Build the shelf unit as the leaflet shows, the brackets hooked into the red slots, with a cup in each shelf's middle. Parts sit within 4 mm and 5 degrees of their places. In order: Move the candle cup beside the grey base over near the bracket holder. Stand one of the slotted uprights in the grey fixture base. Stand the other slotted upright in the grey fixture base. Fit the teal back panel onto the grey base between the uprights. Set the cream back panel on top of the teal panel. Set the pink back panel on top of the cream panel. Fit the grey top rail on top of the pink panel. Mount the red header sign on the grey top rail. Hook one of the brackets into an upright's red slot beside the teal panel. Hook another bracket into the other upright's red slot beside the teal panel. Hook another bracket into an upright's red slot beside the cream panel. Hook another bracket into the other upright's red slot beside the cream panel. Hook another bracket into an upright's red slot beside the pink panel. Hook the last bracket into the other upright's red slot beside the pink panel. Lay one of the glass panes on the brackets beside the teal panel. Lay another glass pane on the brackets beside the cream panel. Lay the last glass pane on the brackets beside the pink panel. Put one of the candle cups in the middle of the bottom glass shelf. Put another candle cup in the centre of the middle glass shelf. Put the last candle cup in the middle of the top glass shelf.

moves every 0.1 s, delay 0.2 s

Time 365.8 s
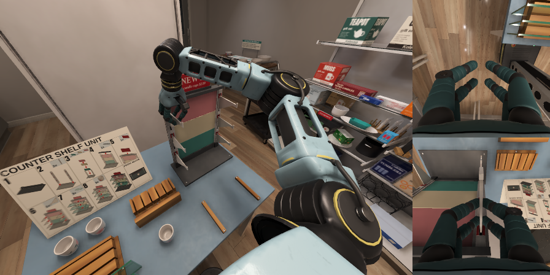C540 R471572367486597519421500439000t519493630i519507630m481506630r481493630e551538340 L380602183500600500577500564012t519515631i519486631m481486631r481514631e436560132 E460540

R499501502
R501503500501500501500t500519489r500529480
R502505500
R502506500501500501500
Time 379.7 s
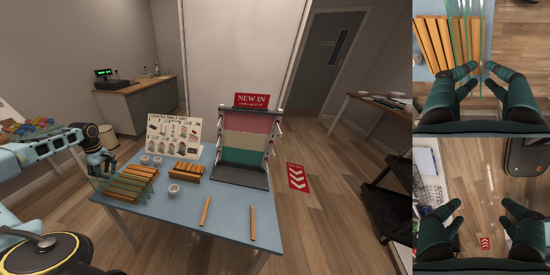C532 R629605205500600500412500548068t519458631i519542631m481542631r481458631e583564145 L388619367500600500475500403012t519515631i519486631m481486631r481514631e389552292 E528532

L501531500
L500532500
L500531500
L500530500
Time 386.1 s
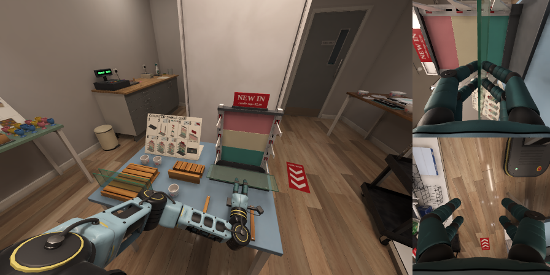C532 R629605205500600500412500548068t519458631i519542631m481542631r481458631e583564145 L541629361525495597501600505000t519507630i519493631m481492631r481507630e456604316 E528532

L505497528
L508498538e512491505
L509498544e516490506
L510498547e518489505
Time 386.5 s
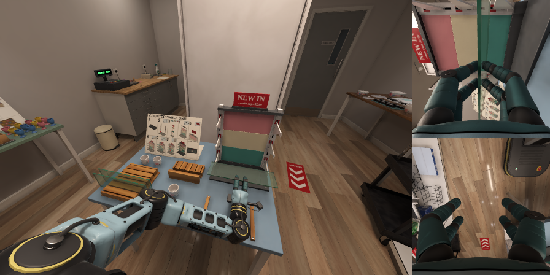C532 R629605205500600500412500548068t519458631i519542631m481542631r481458631e583564145 L543628367525493597502600507000t519507630i519493631m481492631r481507630e457604316 E528532

L510498547e521491503
L510498546e523491501
L509500541
L507503533i500533476m500533476r500470480
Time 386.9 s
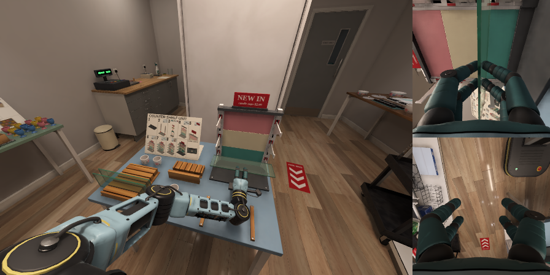C532 R629605205500600500412500548068t519458631i519542631m481542631r481458631e583564145 L546629382525493597502600507000t519507630i519493631m481492631r481507630e463601317 E528532

L504506522
L502508513
L500509506
L499509502
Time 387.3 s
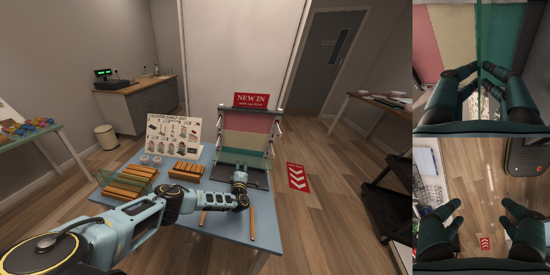C532 R629605205500600500412500548068t519458631i519542631m481542631r481458631e582564145 L549630393525493597502600507000t519507630i519493631m481493631r481507630e470599316 E528532

L499509499
L499508499
L499506499
hold
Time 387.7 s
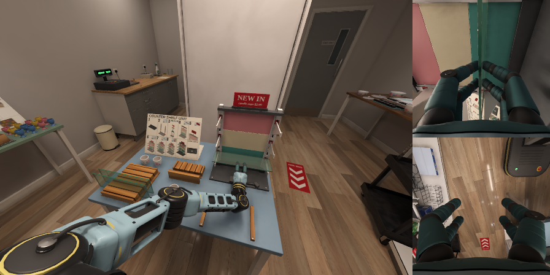C532 R629605205500600500412500548068t519458631i519542631m481542631r481458631e582564145 L549634394525493596502600507000t519507630i519493631m481493631r481507631e474600315 E528532

hold
hold
hold
hold
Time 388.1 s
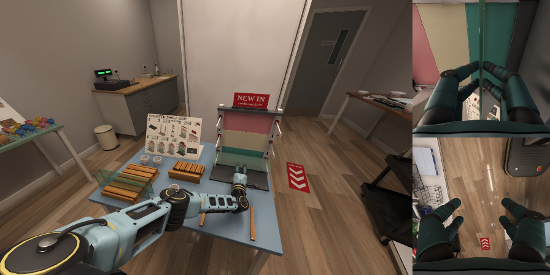C532 R629605205500600500412500548068t519458631i519542631m481542631r481458631e583564145 L550635394525493596502600507000t519507630i519493631m481493631r481507631e475600314 E528532

Lt500490496i500518490m500518490r500483491
Lt500501500i500501500m500501500r500501500
Lt500502500i500498500m500498500r500502500
Lt500504500i500496500m500496500r500504500
Lt500509500i500490500m500490500r500509500
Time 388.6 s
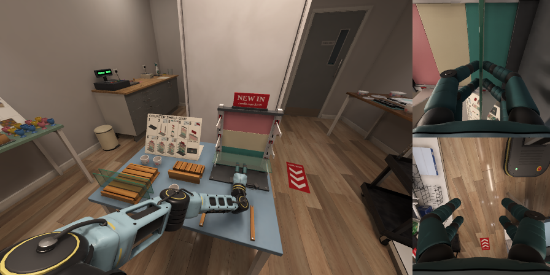C532 R629605205500600500412500548068t519458631i519542631m481542631r481458631e583564145 L550635394525493596502600507000t519508631i519492631m481492631r481508631e475600314 E528532

Lt500510500i500489499m500489499r500510500
Lt500506500i500493500m500493500r500507500
Lr500503500
hold
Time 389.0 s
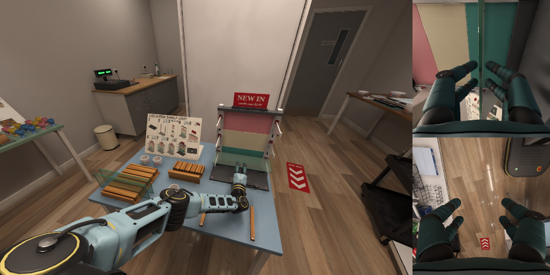C532 R629605205500600500412500548068t519458631i519542631m481542631r481458631e583564145 L550635394525493596502600507016t519516631i519484631m481484631r481516631e475600314 E528532

hold
L498500496
L496501488
L493501478
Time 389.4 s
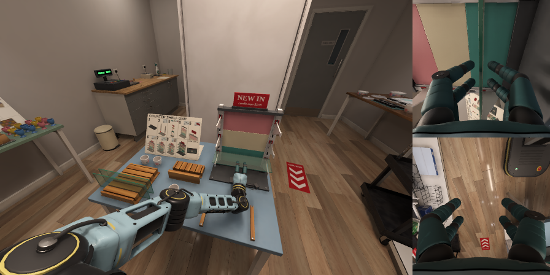C532 R629605205500600500412500548068t519458631i519542631m481542631r481458631e583564145 L550635394525493596502600507021t519518631i519481631m481481631r481519631e475600314 E528532

L490502468
L489502466496499500500t500498500i500504499m500504499r500496499
L490501471491497502500t500491497i500515495m500515495r500485495e479502505
L489499479485495504500t500497499i500506498m500506498r500495498e480497508
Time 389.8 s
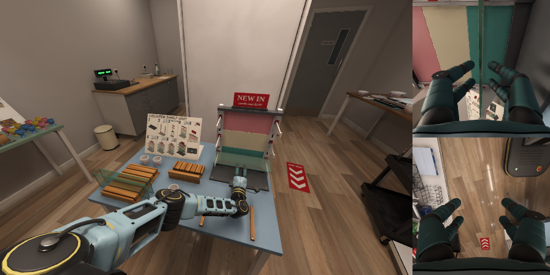C532 R629605205500600500412500548068t519458631i519542631m481542631r481458631e582564145 L548636388525493596502600507021t519518631i519481631m481481631r481519631e470602314 E528532

L485496486481494506500t500490497i500516494m500516494r500484494
L477494492478495507500t500500501i500500501m500500501r500500501
L467490495477496507500t500494498i500509497m500509497r500491497
L455487498476497507500t500505503i500491504m500492504r500508504
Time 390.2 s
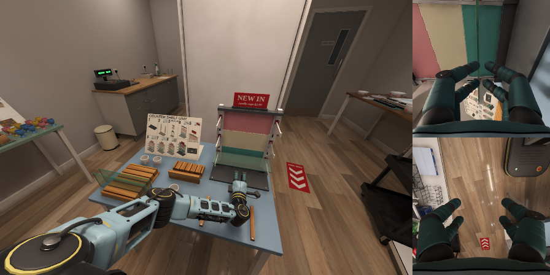C532 R629605205500600500412500548068t519458631i519542631m481542631r481458631e583564145 L544636380521507597498600493005t519512629i519491628m481491628r481509628e463602317 E528532

L445484500477498507500t500504502m500493503r500507503e445479513
L437482502477499506500e440474511
L433481503479499506500e438471506
L430482503480499505500e437468501
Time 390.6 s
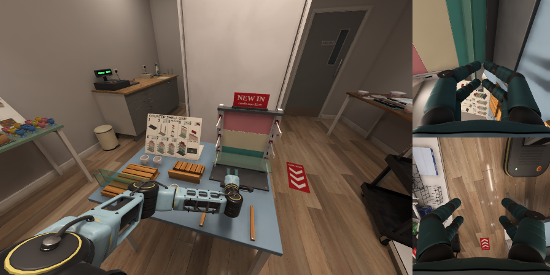C532 R629605205500600500412500548068t519458631i519542631m481542631r481458631e583564145 L532633379516534593490594467006t519513631i519490630m481490630r481511630e448598321 E528532

L429482504481499505500
L428483504482500504500
L428484505483500504500
L428485504483500504500
